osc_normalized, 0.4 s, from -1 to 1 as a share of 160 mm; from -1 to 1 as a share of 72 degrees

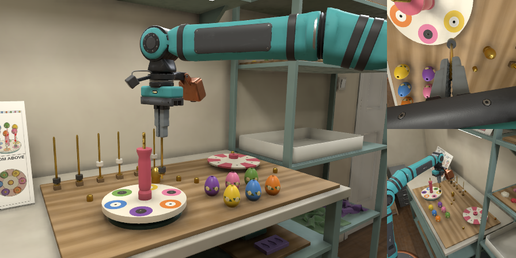R 482 501 192, 1 0 -100, 78 63 1, 5. Base. Camera -261 583 318, 96 -22 -16, -22 -98 1

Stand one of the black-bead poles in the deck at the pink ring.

[-0.206, -0.068, -0.072, -0.001, 0.003, 0.025, 1.00, 0.000, 0.000, 0.000]
